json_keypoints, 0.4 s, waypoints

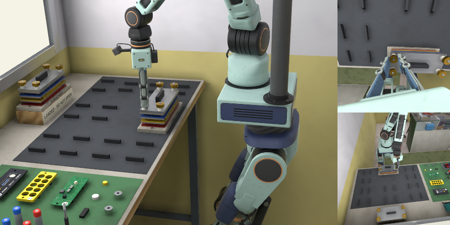R 359 89 110, 0 0 -100, 32 -95 0, 27. Base. Camera -194 1584 776, 27 -87 -41, -96 -28 -5
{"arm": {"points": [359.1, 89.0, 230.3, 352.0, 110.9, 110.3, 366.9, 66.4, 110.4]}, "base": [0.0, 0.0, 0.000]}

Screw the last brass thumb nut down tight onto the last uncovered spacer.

{"arm": {"points": [360.7, 90.1, 230.2, 348.0, 118.0, 110.1, 373.8, 61.8, 110.3]}, "base": [0.2, -0.1, 0.000]}
